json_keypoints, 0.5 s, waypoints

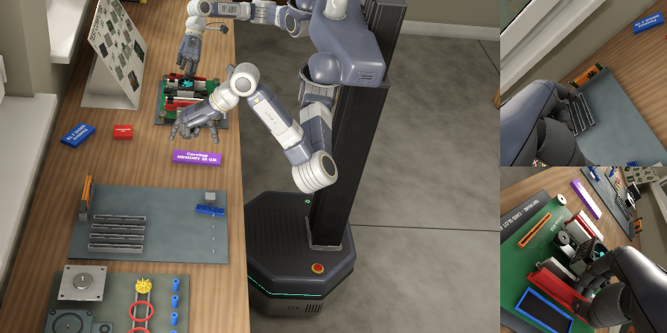R 461 -172 70, 22 10 -97, -3 100 9, 2, tips 15 38 124, 24 55 125, 6 54 125, -10 43 56, -22 42 51. L 431 396 251, 1 1 -100, -100 0 -1, 72, tips 15 13 123, 15 -106 123, 6 -43 74, -10 -40 66, -21 -39 59. Base. Camera 446 1673 1293, -10 -74 -66, -99 4 11
{"right": {"points": [434.5, -184.0, 186.7, 460.9, -183.2, 69.1, 460.3, -161.4, 71.2], "thumb": [14.8, 37.6, 124.0], "index": [24.1, 54.7, 125.1], "middle": [6.3, 54.4, 124.9], "ring": [-10.2, 43.0, 55.5], "little": [-22.1, 41.7, 50.6]}, "left": {"points": [430.4, 395.4, 370.9, 385.1, 395.9, 250.7, 477.2, 396.1, 251.2], "thumb": [15.1, 12.6, 122.8], "index": [15.5, -105.6, 123.4], "middle": [6.2, -43.4, 74.0], "ring": [-9.7, -40.3, 65.6], "little": [-21.4, -38.8, 59.3]}, "base": [0.0, 0.0, 0.000]}

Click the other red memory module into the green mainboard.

{"right": {"points": [434.1, -184.1, 192.7, 460.3, -182.4, 75.2, 459.8, -162.5, 77.0], "thumb": [17.5, 53.4, 118.1], "index": [22.7, 48.1, 122.5], "middle": [5.5, 45.1, 120.2], "ring": [-10.6, 42.4, 56.0], "little": [-21.7, 41.7, 50.6]}, "left": {"points": [430.5, 395.3, 371.0, 385.1, 395.9, 250.7, 477.3, 396.1, 251.2], "thumb": [15.5, 12.4, 123.0], "index": [15.4, -106.1, 123.5], "middle": [6.3, -43.4, 74.1], "ring": [-9.7, -40.3, 65.7], "little": [-20.9, -38.9, 58.5]}, "base": [0.0, 0.1, 0.000]}
